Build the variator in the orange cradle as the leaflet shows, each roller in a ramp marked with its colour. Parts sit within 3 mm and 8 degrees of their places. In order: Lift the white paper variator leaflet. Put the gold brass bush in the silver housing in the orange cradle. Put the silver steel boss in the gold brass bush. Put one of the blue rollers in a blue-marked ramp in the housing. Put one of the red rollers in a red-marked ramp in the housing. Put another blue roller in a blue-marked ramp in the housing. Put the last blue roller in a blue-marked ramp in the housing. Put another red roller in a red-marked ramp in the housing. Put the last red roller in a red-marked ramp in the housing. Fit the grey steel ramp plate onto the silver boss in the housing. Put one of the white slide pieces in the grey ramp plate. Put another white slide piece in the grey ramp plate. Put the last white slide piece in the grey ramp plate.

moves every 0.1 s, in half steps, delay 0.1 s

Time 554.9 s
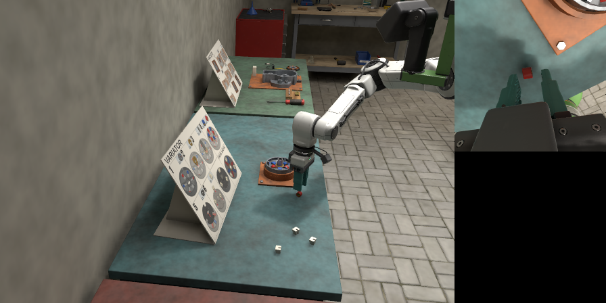C528 R563697552500600499554501584031e630611599

R500524493
R500522497503500500500e491506496
R500514500e492502497
R500506500500500500500
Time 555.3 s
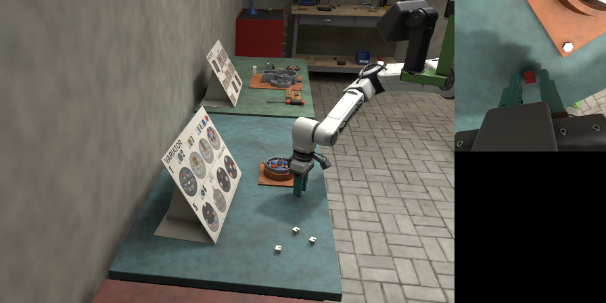C528 R563702551500600500554500584027e629613598

hold
hold
R500498500500500500473
hold
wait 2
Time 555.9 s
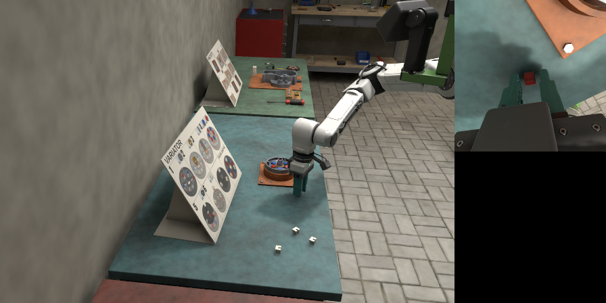C528 R563702551500600500554500584027e628614598

hold
hold
hold
hold
R500488500
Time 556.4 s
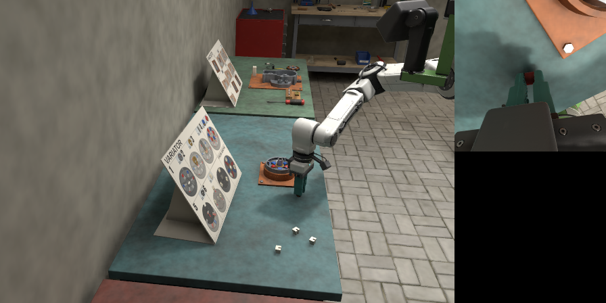C528 R563702551500600500554500584013e628614598

R500470500
R500444500
R500424500e502452514
R500412500500502500500e504444515
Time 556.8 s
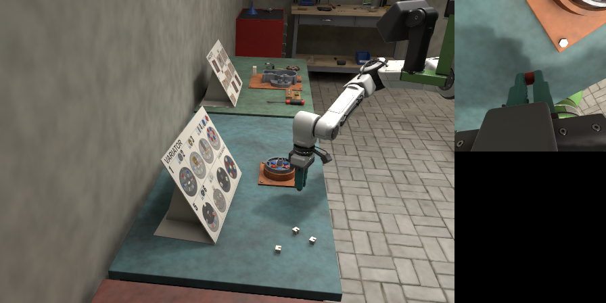C528 R562694551500600500554500584013e629610599

R498414506500506500500e503444512
R493432522500516500500
R486454545500530500500
R478478573498550499500
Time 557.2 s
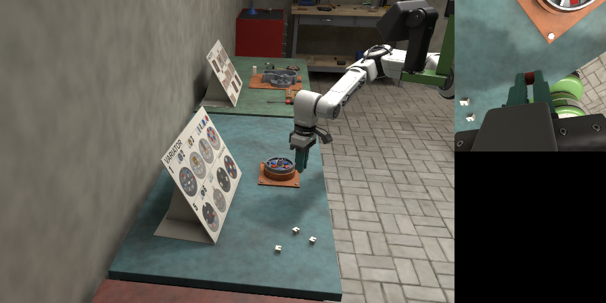C528 R562678554499600500561500579013e630600601

R469492594500568500500
R464498608500578500500e515502504
R465500614500580500500
R467504608500576500500
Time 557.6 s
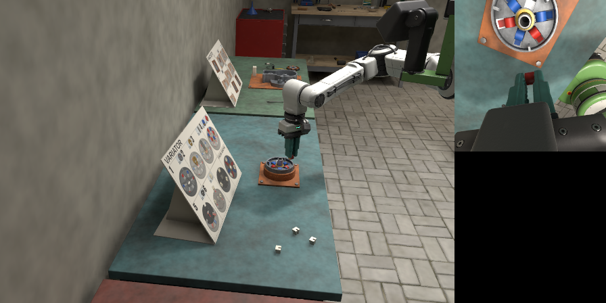C528 R555677575500600500591500541013e634599603

R472512594502566501500
R479526569503548500500
R485538544503532500500e488518493
R492548521502516501500
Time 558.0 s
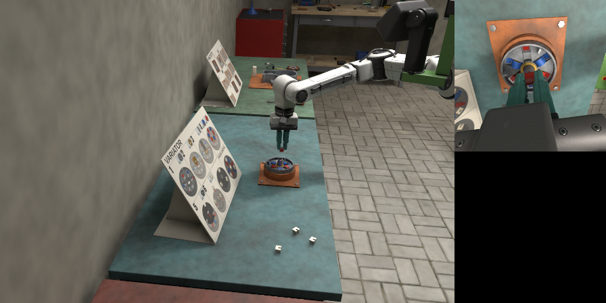C528 R550681592500600500600500499013e634603602

R498550506
R500540500
R501526498
hold
